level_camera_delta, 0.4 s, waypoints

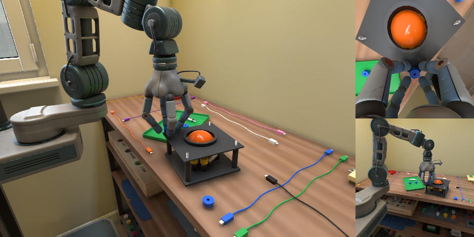R -34 246 537, 0 100 0, -97 0 -23, 33, tips 0 -26 157, 26 0 158, 0 26 157, -25 0 157. Base. Camera 345, -1 38 92, 100 3 0

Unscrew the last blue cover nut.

R500500500500499500491t500504500i495500500m500495500r504500500
